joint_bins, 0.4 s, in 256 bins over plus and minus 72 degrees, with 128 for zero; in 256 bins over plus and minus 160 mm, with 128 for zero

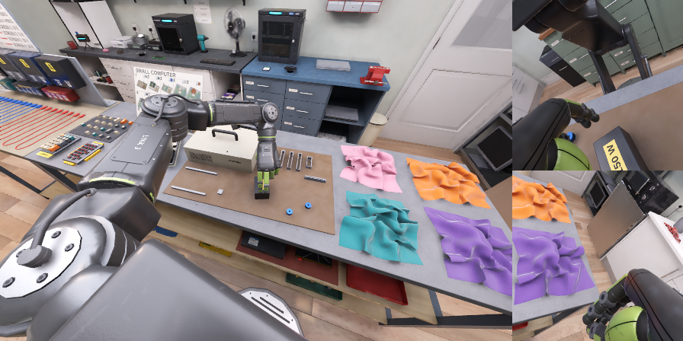R joints 131 105 -113 129 -118 90 -124, 348 -471 218, 0 0 -100, 82 -57 0, 0, tips 14 43 123, 24 50 125, 6 51 126, -10 41 60, -21 40 55. L joints 90 36 -105 72 128 -93 -119, 455 204 87, -1 0 -100, 87 50 0, 96, tips 15 9 124, 23 -102 125, 6 -102 125, -10 -41 66, -22 -39 59. Torso joints 464. Base. Head 28 48. Camera 92 35 571, 59 32 -74, 47 -88 0

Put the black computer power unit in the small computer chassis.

128 128 128 128 128 128 128 0 128 128 128 128 128 128 128 128 128 128 128 128 128 128 128 127 127 128 127 127 129 127 254 128 128 128 128 128 128 128 128 128 128 128 128 128 128 128 128 128 128 128 128 128
